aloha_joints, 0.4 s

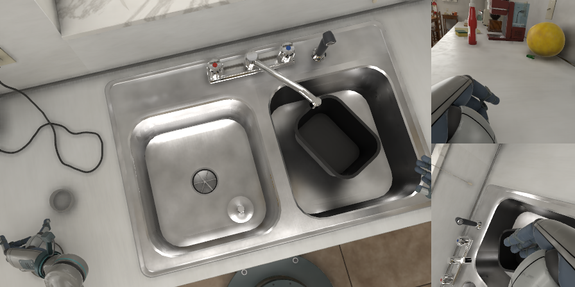R joints 144 107 89 134 70 97 -73, 411 -291 254, 66 73 -18, 48 -60 -64, 93, tips 15 -10 122, 21 103 119, 4 105 123, -13 105 119, -28 101 98. L joints 124 88 60 90 20 72 -80, 588 636 56, 70 9 -71, 4 -100 -9, 65, tips 15 10 122, 16 -103 119, 6 -36 87, -9 -31 78, -19 -33 71. Torso joints 697. Camera 432 169 1133, 20 -6 -98, -31 -95 0
[2.156, 1.527, 1.054, 1.565, 0.347, 1.261, -1.394, 0.70, 0.015, 0.010, 0.122, 0.016, -0.103, 0.119, 0.006, -0.036, 0.087, -0.009, -0.031, 0.078, -0.019, -0.033, 0.071, 2.509, 1.867, 1.556, 2.347, 1.224, 1.691, -1.274, 1.00, 0.015, -0.010, 0.122, 0.021, 0.103, 0.119, 0.004, 0.105, 0.123, -0.013, 0.105, 0.119, -0.028, 0.101, 0.098, 0.697]

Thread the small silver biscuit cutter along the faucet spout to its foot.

[2.157, 1.481, 1.035, 1.682, 0.269, 1.397, -1.317, 0.70, 0.015, 0.010, 0.122, 0.016, -0.103, 0.119, 0.006, -0.037, 0.088, -0.009, -0.031, 0.078, -0.018, -0.032, 0.071, 2.510, 1.866, 1.556, 2.347, 1.224, 1.691, -1.273, 1.00, 0.015, -0.010, 0.122, 0.021, 0.103, 0.119, 0.004, 0.105, 0.123, -0.013, 0.105, 0.119, -0.028, 0.101, 0.098, 0.697]
